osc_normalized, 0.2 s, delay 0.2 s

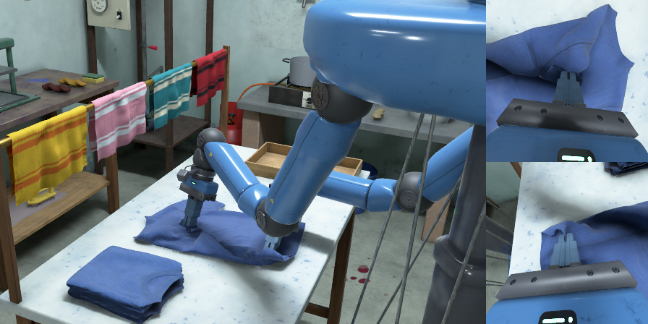R 322 256 27, -65 47 -60, 58 81 0, 3. L 482 436 34, -19 27 -95, 83 56 -1, 3. Base. Camera -790 598 759, 90 -21 -39, -21 -98 5

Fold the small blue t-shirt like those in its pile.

[0.000, 0.000, 0.000, 0.000, 0.000, 0.000, 0.99, -0.036, 0.034, 0.004, 0.010, -0.005, 0.001, 0.99, 0.000, 0.000, 0.000]
